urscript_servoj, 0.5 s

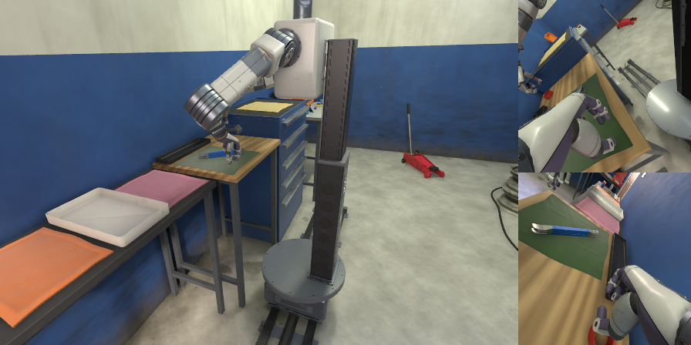R joints 55 41 -68 69 102 -60 -67, 589 -214 932, 0 1 -100, 19 98 1, 15, tips 17 26 107, 17 68 107, 7 44 74, -10 40 66, -22 39 60. L joints 28 64 -71 122 74 -42 -45, 302 165 901, 0 0 -100, 0 100 0, 30, tips 15 -24 124, 24 -69 125, 7 -69 125, -10 -40 66, -22 -39 60. Torso joints 849. Base. Camera -284 1140 1343, 39 -83 -41, -91 -41 -3
servoj([0.9525, 0.7185, -1.1850, 1.1977, 1.7729, -1.0411, -1.1772]) # right
rq_move(215) # right
set_thumb([0.017, 0.026, 0.107]) # right
set_index([0.017, 0.068, 0.107]) # right
set_middle([0.007, 0.044, 0.074]) # right
set_ring([-0.010, 0.040, 0.066]) # right
set_little([-0.022, 0.039, 0.060]) # right
servoj([0.4953, 1.1181, -1.2463, 2.1292, 1.2839, -0.7378, -0.7794]) # left
rq_move(175) # left
set_thumb([0.015, -0.024, 0.124]) # left
set_index([0.024, -0.069, 0.125]) # left
set_middle([0.007, -0.069, 0.125]) # left
set_ring([-0.010, -0.040, 0.066]) # left
set_little([-0.022, -0.039, 0.060]) # left
set_torso([0.849])
set_base([0.000, 0.000, 0.0000])

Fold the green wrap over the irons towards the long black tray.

servoj([0.9546, 0.7156, -1.1866, 1.1981, 1.7662, -1.0429, -1.1833]) # right
rq_move(214) # right
set_middle([0.007, 0.044, 0.073]) # right
set_little([-0.021, 0.039, 0.060]) # right
servoj([0.4692, 1.0850, -1.2626, 2.0472, 1.2984, -0.6999, -0.8490]) # left
set_index([0.023, -0.069, 0.126]) # left
set_little([-0.021, -0.039, 0.059]) # left
set_base([0.000, 0.000, -0.0002])
